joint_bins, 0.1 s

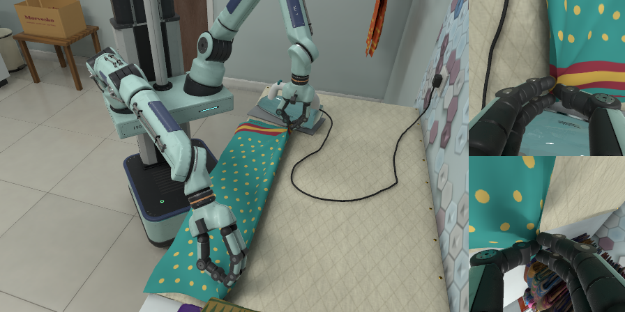R joints -7 72 -7 35 -30 34 -40, 1000 -154 784, 72 5 -69, 48 69 55, 0, tips 0 -23 173, 15 -7 173, -15 -8 173. L joints 11 21 1 113 -43 55 41, 512 347 767, -1 0 -100, -71 -70 1, 0, tips 0 20 174, 15 4 175, -15 4 175. Torso joints 327. Camera 1409 -350 1492, -70 35 -62, 45 89 -1

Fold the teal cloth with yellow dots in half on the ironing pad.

127 133 124 127 129 114 139 0 128 128 128 128 128 128 128 128 128 131 133 127 121 129 129 123 0 128 128 128 128 128 128 128 128 128 128
